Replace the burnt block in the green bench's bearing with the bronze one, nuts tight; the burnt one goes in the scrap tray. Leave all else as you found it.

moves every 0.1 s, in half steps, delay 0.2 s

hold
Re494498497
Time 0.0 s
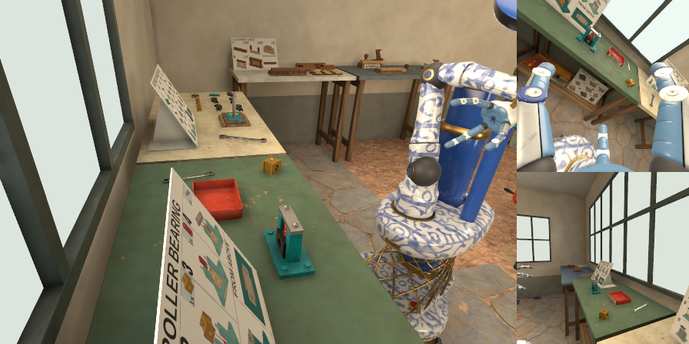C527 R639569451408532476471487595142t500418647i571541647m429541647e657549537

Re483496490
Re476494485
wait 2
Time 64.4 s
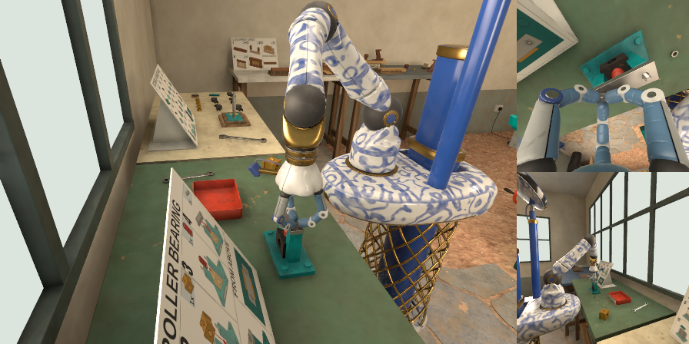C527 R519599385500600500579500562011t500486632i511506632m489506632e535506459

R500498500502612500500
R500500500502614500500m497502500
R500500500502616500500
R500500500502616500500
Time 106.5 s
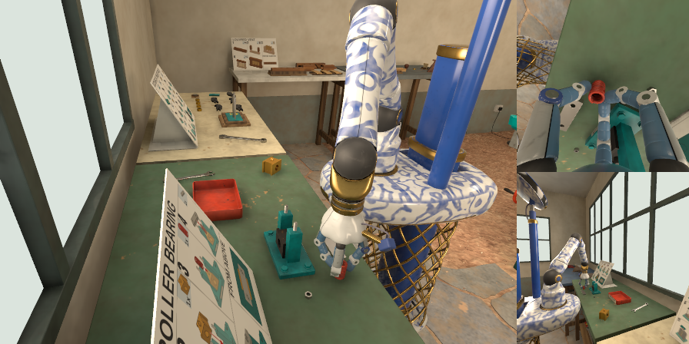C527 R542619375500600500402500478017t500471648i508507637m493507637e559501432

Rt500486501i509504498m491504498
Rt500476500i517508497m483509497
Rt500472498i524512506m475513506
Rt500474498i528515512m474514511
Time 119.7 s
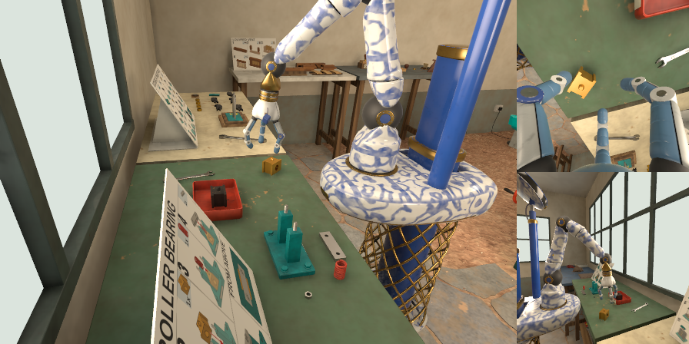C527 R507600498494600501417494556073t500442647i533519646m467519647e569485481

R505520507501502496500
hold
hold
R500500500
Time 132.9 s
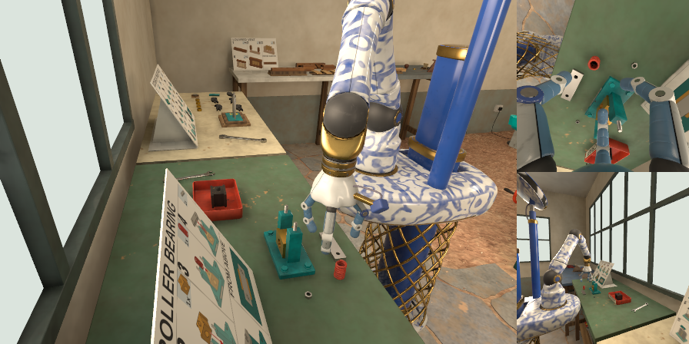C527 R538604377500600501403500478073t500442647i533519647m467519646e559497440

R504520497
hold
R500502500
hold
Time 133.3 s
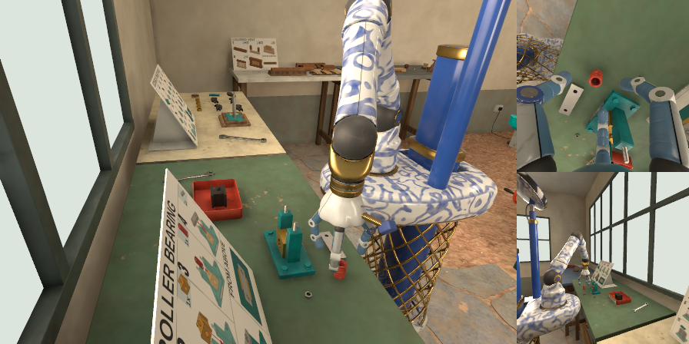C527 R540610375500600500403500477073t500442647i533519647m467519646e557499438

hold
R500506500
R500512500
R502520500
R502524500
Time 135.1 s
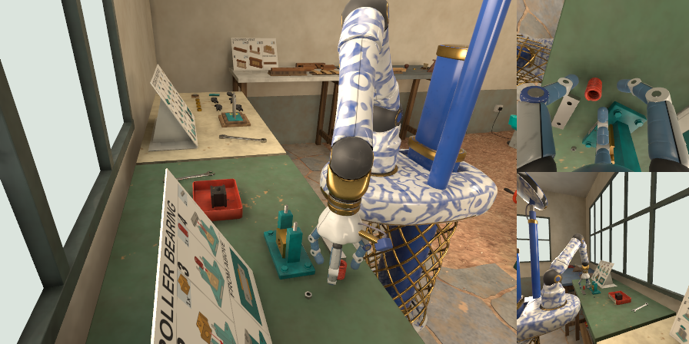C527 R540619375500600500403500477056t500453647i526515646m473516645e555503434

Rt500507500i493496497m507496497
Rt500508499i493496497m507496497
Rt500508500i493496497m506496497
Rt500507500i494496497m506496497
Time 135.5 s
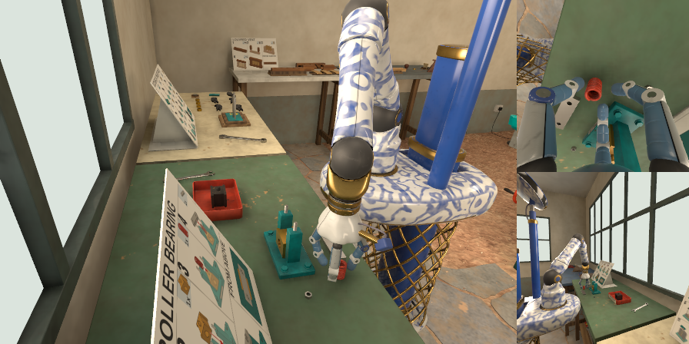C527 R540619375500600500403500477037t500463648i518510643m481511643e555503434

Rt500507500i494497497m506496497
Rt500508499i494497496m506497496
Ri494497496m506497496
Rt500509498i494496496m506497496
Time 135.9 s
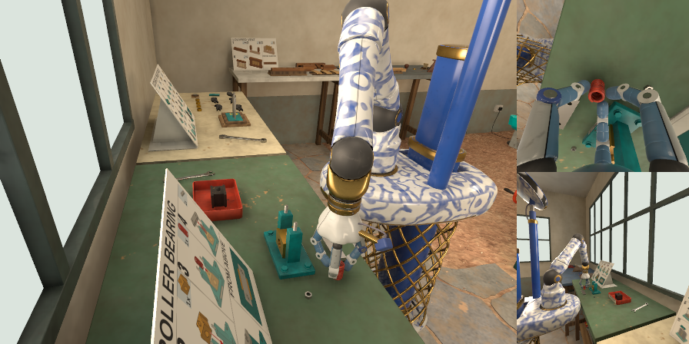C527 R540619375500600500403500477019t500472648i511506640m489506639e555503434

R500496500t500511497i495495496m506497496
R500490500t500512496
R500480500t500512495i495494496m505496496
R500466502
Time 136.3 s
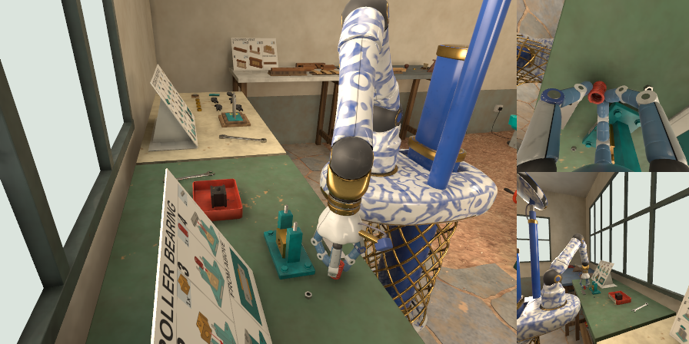C527 R540618375500600500403500477014t500475648i508506638m492506637e555502434

R498444502t500512495i496495497
R496426503
R485414508
R472410518
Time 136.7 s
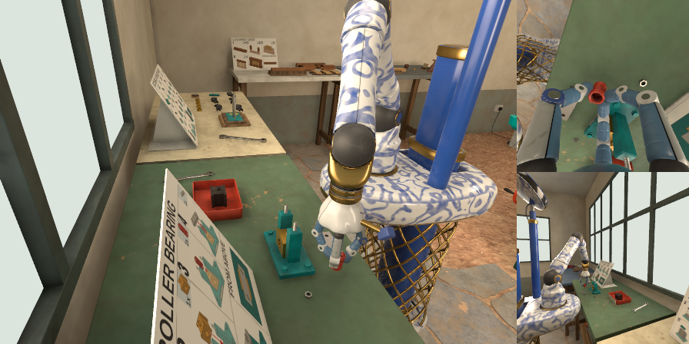C527 R540609375500600500403500477014t500475648i508506638m492506637e559497439

R455418528
R442434536
R433458541
R432480546
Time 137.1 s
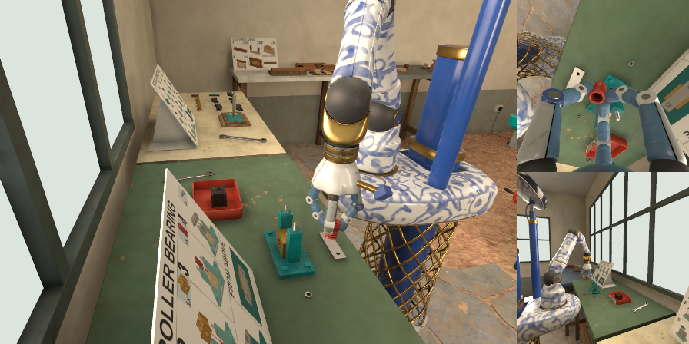C527 R531589381500600500403500478014t500475648i508506638m492506637e561492448

R435496543
R444508536
R459518526
R476522515
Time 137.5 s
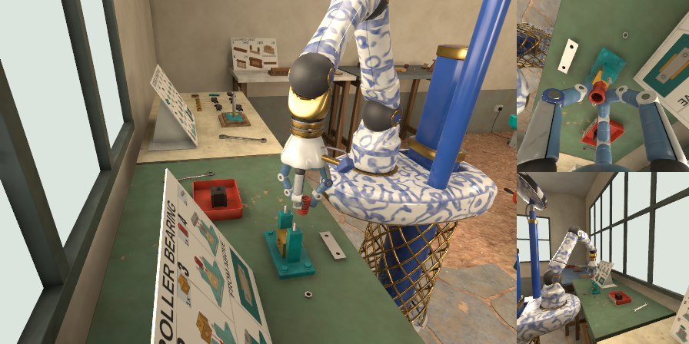C527 R517587390501600500403501478014t500475648i508506638m492506637e558492452

R491524507
R498522502
R500516500
R500508500
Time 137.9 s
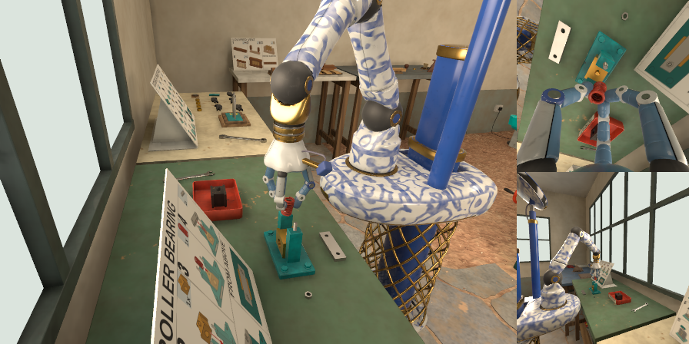C527 R514592393501600500403501478014t500475648i508506638m492506637e555494452

R500504500
hold
hold
hold
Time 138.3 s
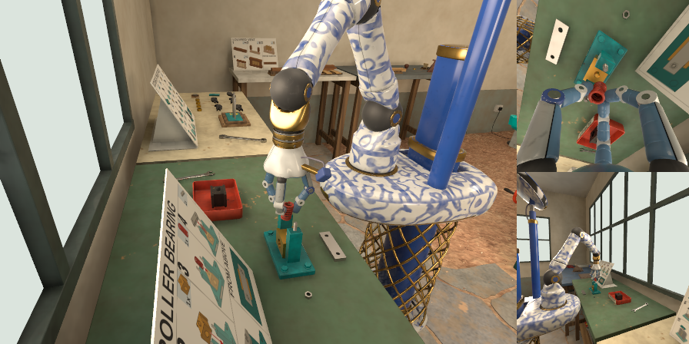C527 R514594392500600500403500477014t500475648i508506638m492506637e555494451

R502506502499500494500
R504514501498500488500
R504522499500500482500
R504526499502500482500
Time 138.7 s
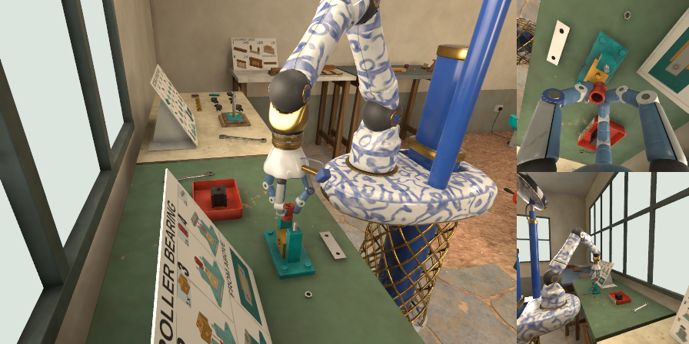C527 R515595393505600500403504478014t500475648i508506638m492506637e553495451

R502526500500500488500
R502522502499500494500
R502518502
R502514500
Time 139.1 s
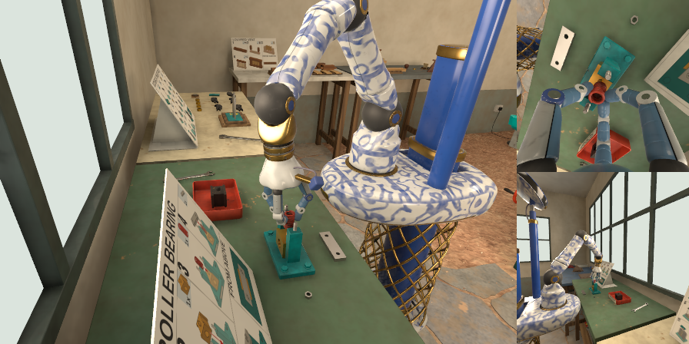C527 R515601393514599500404514478014t500475648i508506638m492506637e548499450

R500512500
R500510500
R500510500
R500508500
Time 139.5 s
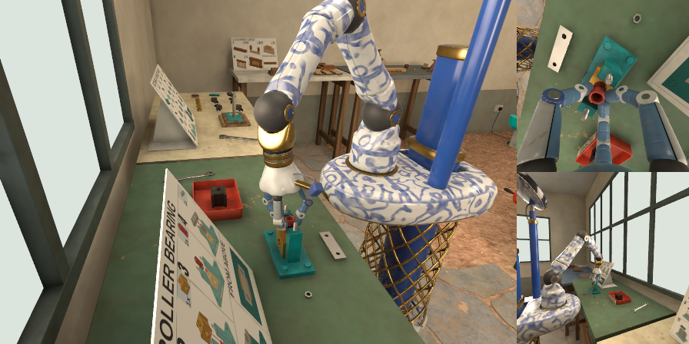C527 R516604393514599500404514478014t500475648i508506638m492506637e547500449

hold
hold
hold
Rt500501499i498497498m502498498
Rt500501500i499500500m501500500
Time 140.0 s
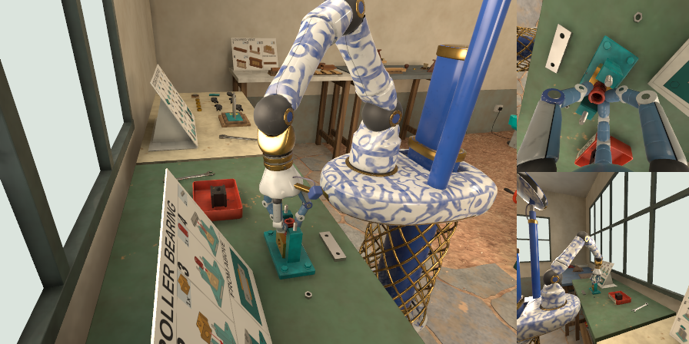C527 R515605393514599500404514478014t500475648i508506638m492506637e546500449

Rt500499500i501501500m499501500
Rt500499500i502501500m498501500
Rt500498500i503501500m497501500
Rt500498501i503501500m497502500
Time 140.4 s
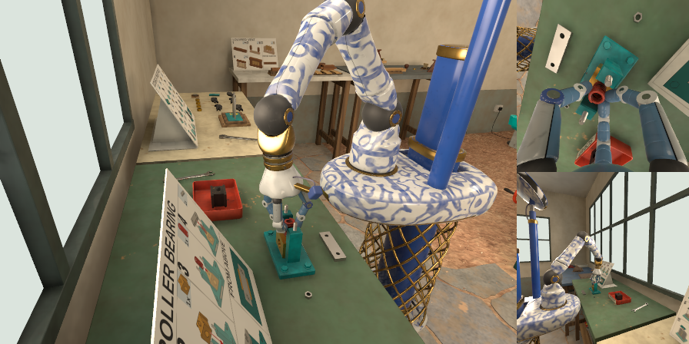C527 R515605393514599500404514478018t500473648i510507638m491507637e546500449

Rt500485501i508504497m491505498
Rt500480500i512506496m486507497
Rt500482499i515507496m484508497
Rt500491498i515508501m486507502
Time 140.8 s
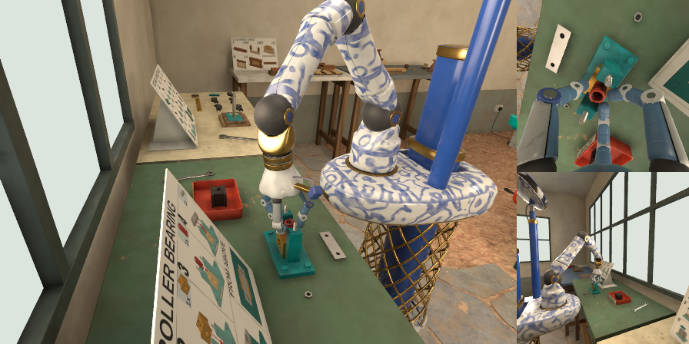C527 R515605393514599500404514478044t500456649i519512635m480512634e546500449

hold
Rt500500499
Rt500502499i502501501
Rt500503500
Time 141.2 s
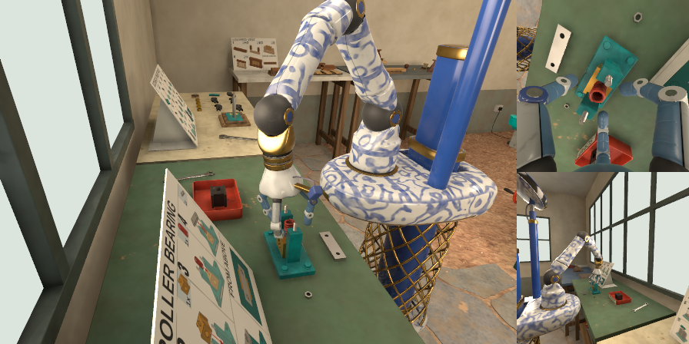C527 R515605393514599500404514478064t500451647i531518636m470518636e546500449

Rt500504500
Rt500504499
Rt500504498
Rt500504496
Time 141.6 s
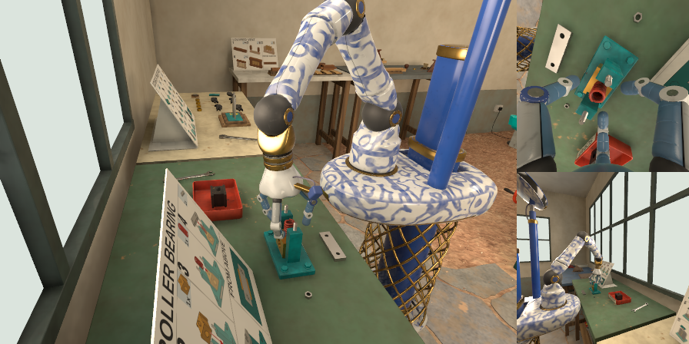C527 R515605393514599500404514478062t500455646i531518637m469518637e546500449

Rt500504496
Rt500504495
Rt500504495
hold
Rt500502498
R500498500t500501498
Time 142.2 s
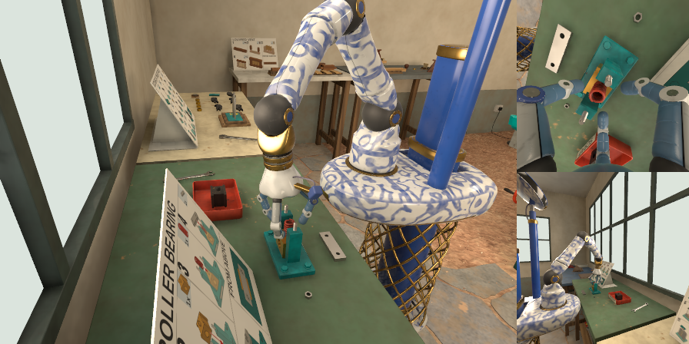C527 R515605393514599500404514478056t500463638i531518637m469518637e546500449

R500494500t500501499
R500490500
R500482500
R500470500
R504458501
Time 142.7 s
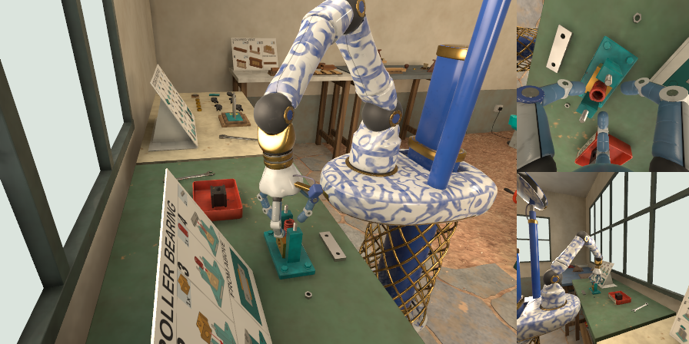C527 R515603392514599500404514478055t500464637i531518637m469518637e547499449

R513452504500500502500
R529458508501500508500
R550472511502500512500
R567494515500500514500
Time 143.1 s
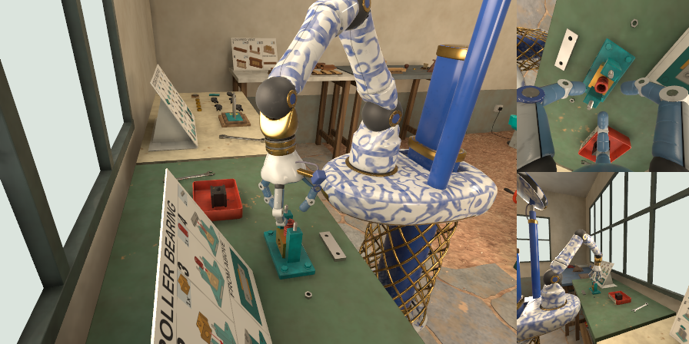C527 R517594393513599500403512478055t500464637i531518637m469518637e553495452

R577520520500502514500
R577542518501502510500
R569560515501500506500
R550568513
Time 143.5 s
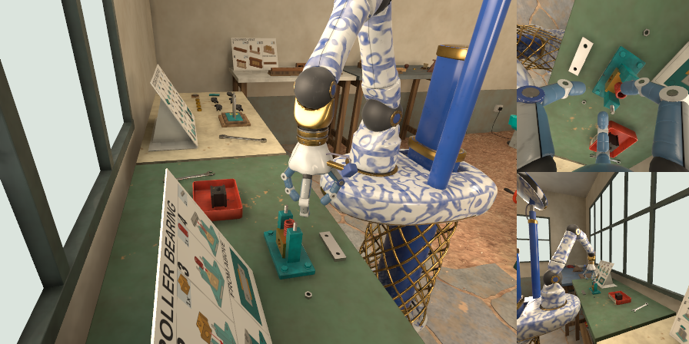C527 R534597397501600500402501479055t500464637i531518637m469518637e565488455

R534568510
R519562505e473516477
R508550503
R502536502
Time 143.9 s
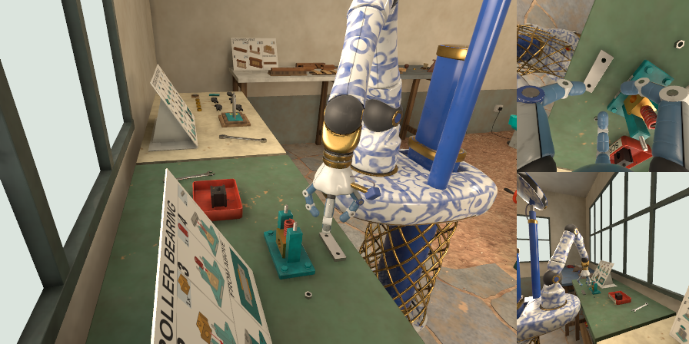C527 R542610398500600500402500478055t500464637i531518637m469518637e563491450

R500522500
R500510500
R500504500
hold
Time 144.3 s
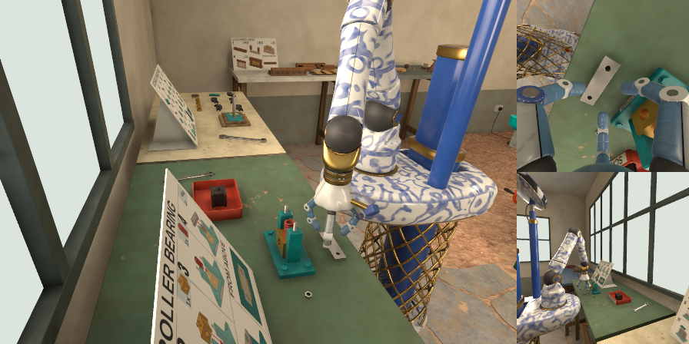C527 R542617398500600500402500478055t500464637i531518637m469518637e560493448

R500500500
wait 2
R500504500
R500510500
R502516500
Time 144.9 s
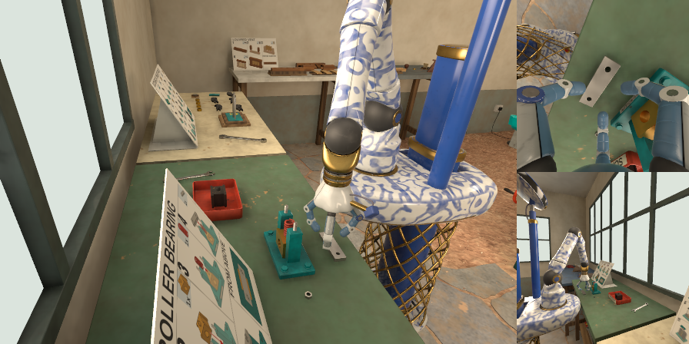C527 R542618399500600500402500478055t500464637i531518637m469518637e560493447

R502522500
R500522502
R500518502
R500516500
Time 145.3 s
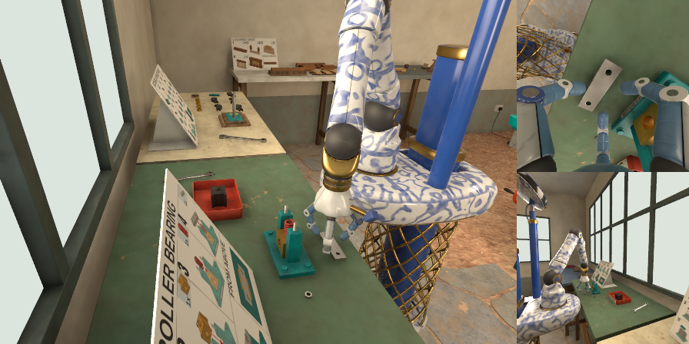C527 R543622399500600500402500478055t500464637i531518637m469518637e558495445

R500516500
R500512500
R500508500
Ri499499500
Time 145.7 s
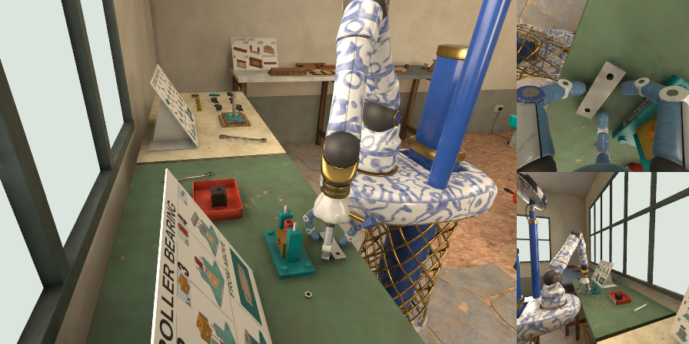C527 R543625399500600500402500478055t500464637i531518637m469518636e557496443

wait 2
Rt500505497i495497497m505497497
hold
Ri496497497
Rt500502499i497498499m503498499
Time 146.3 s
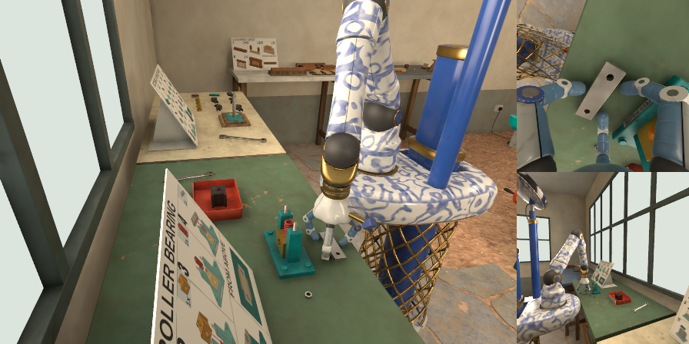C527 R543626399500600500402500478048t500468634i528516634m473516634e557497442

Rt500498502i496498500m505497500
Rt500497503i495497500
Ri495497500m504497500
Rt500497502i495497500m505497500
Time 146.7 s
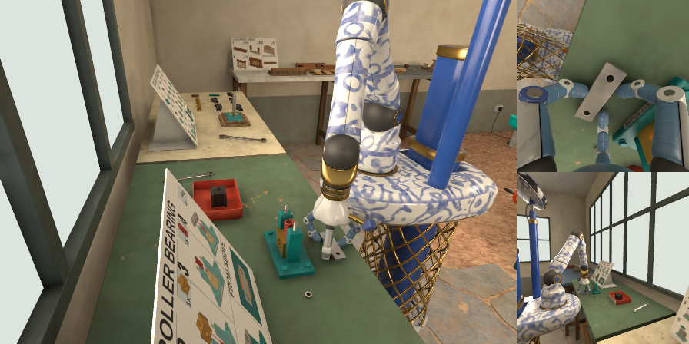C527 R543626399500600500402500478042t500468634i524514633m476514633e557497442

Ri495497500m505497500
Ri495497500m505497500
Ri495497500m505497500
Ri495497499m500500499
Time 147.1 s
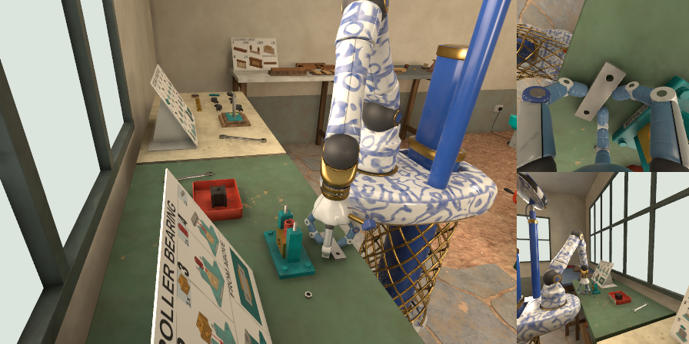C527 R542626399501600500402501478034t500468635i518511633m482511633e557497443

Ri495497499
Ri495497499
Ri495496499m499500500
Ri495496499
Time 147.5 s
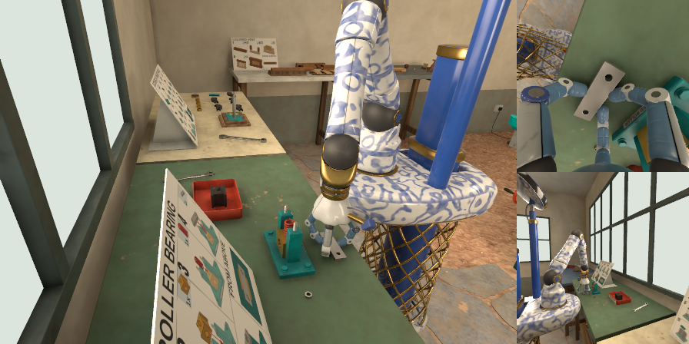C527 R542626398501600500402501478030t500467634i514509633m483510632e557497443

Rt500501500i499498499
Rt500506497i495496495m506497497
Rt500510495i491493491m511494493
Rt500512494i488490489m512493491
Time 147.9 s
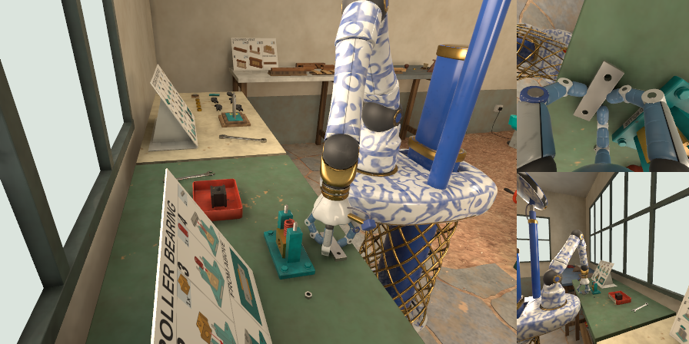C527 R543626399501600500402501478027t500468634i511508633m484509632e557497442

Rt500511495i490490491m508494494
R500496500t500511494i493490493m504494497
R500492500i495489494m502494498
R500488500i496489494
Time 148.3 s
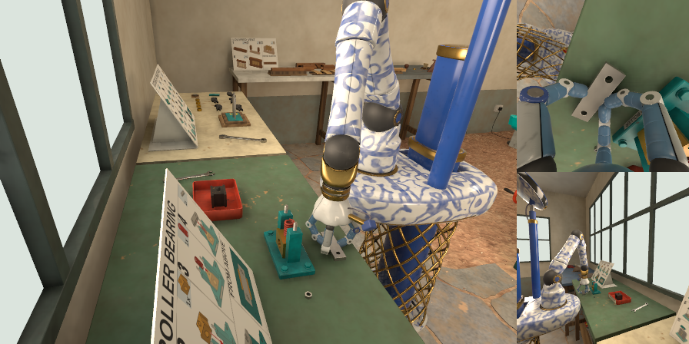C527 R543626398500600500402500478019t500469633i505508630m491508628e557497442

R500476500
R500462500t500511495i497488494m502493497
R498446500
R496430499
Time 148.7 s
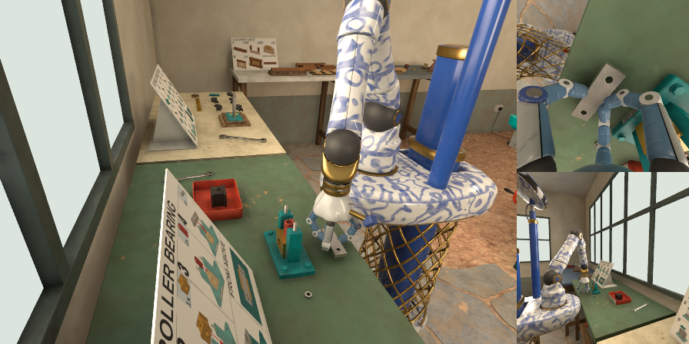C527 R543621399500600500402500478019t500468633i505508630m491508629e559494445

R490416497
R481408495i498487494m501493498
R464410491
R448426487
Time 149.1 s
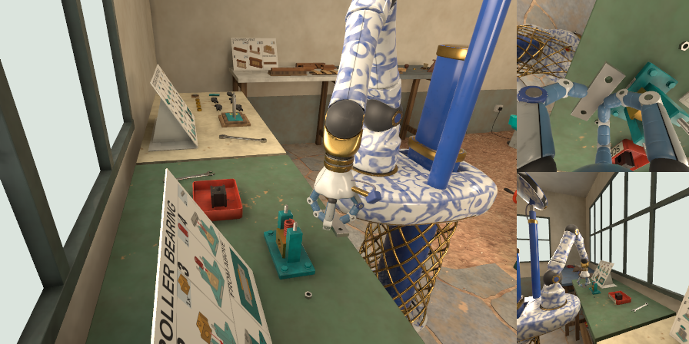C527 R540601398500600500402500478019t500468633i505507631m491507629e566488454

R433448485
R423470484
R425490484
R435504485t500512494i499487494m500493498
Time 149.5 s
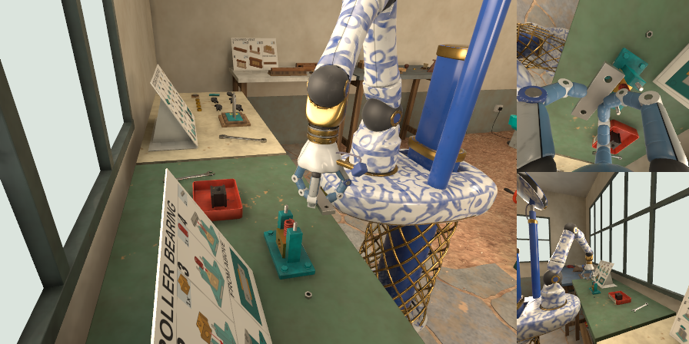C527 R525591395501600500402501478019t500468633i505507631m491507629e563489455

R450512491
R469512494
R485510496
R494508499m499493498
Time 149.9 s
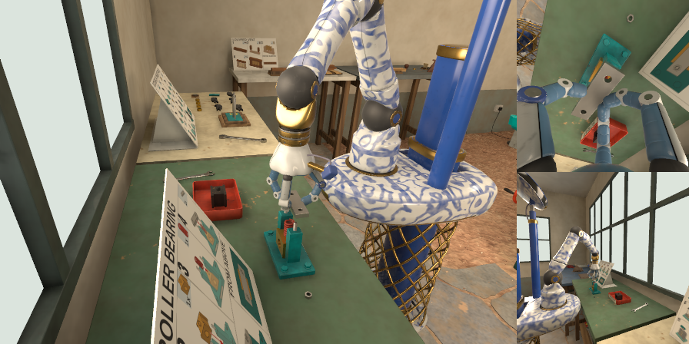C527 R516593393501600501402501478019t500467633i505507631m491507629e556493452

hold
hold
hold
hold
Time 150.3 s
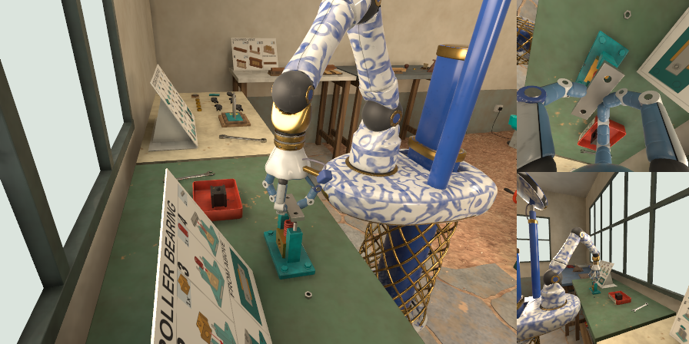C527 R515595393500600500402500478019t500467633i505506631m491506629e555494451

R500502500500498502500i499488495m498492498
R500506500501494506500
R500510500503492506500
R498510500503494504500
R498510500
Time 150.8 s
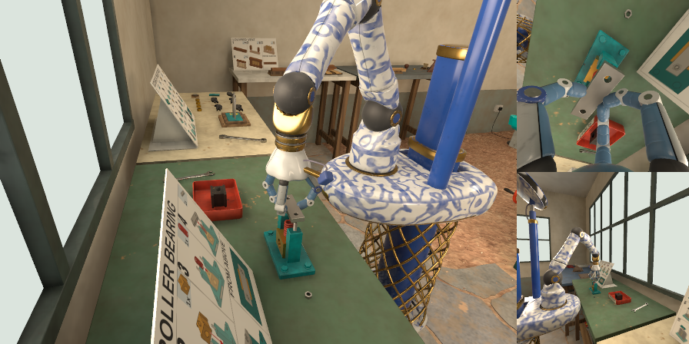C527 R515596393498600501403498475019t500467633i505506631m490506629e556494451

R500510500500498502500
R502512500
R502518500
R502522502
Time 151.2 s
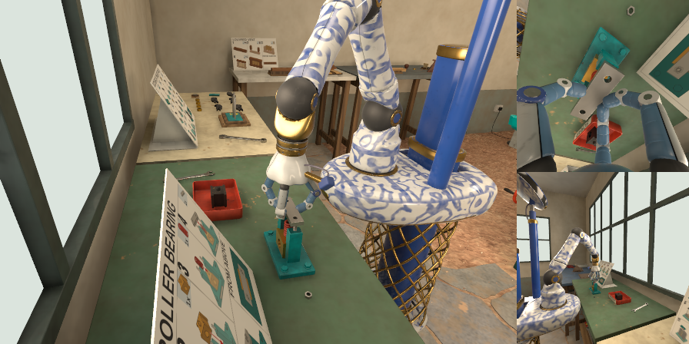C527 R514597393496600502404496473019t500467632i505506630m490506629e555494450

R502526502
R500526502i501489497
R500520502
Rt500512497i494494496m508498496
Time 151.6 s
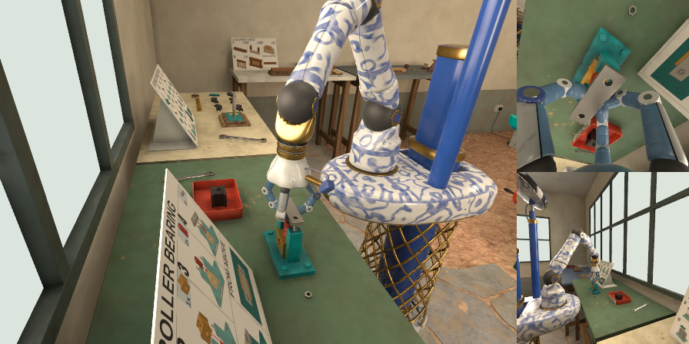C527 R514600393496600502404497473018t500467631i503505628m489505628e554495449

Rt500507500i489499496m512500496
R500498500t500506500i489499496m511499496
Rt500506499i489497495m511497495
Rt500505499i488497494m513497494
